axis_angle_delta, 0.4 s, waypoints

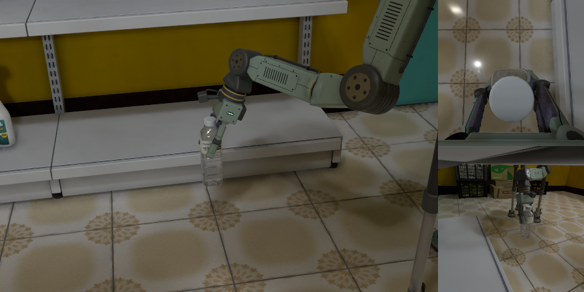R 695 132 265, 29 28 -91, 70 -71 0, 53. Camera -121 1214 1007, 52 -71 -48, -82 -58 -2

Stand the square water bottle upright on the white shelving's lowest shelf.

position: 0.0 -10.1 0.2; rotation: 0.01 0.00 -1.00 24.0; gripper: 4.3
